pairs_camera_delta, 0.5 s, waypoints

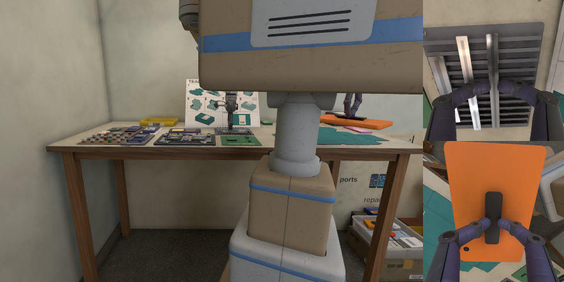R 489 -97 753, -1 97 25, -80 15 -58, 10, tips 0 -13 144, 0 14 145. L 96 -60 1115, -1 97 25, 0 -25 97, 8, tips 0 13 130, 0 -11 130. Base. Camera 1029, 1 -97 -25

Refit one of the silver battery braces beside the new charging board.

R: position x=-1 y=+0 z=+0 rotation rx=-0.2 ry=+0.6 rz=+0.0 grip=-10 thumb thumb_x=+0 thumb_y=+36 thumb_z=-25 index index_x=+0 index_y=-49 index_z=-42 | L: position x=+0 y=-5 z=-2 rotation rx=-0.5 ry=+0.0 rz=+0.0 grip=-8 thumb thumb_x=+0 thumb_y=-7 thumb_z=-3 index index_x=+0 index_y=+9 index_z=-4 | base forward=+0 left=-1 turn_left=+0.0
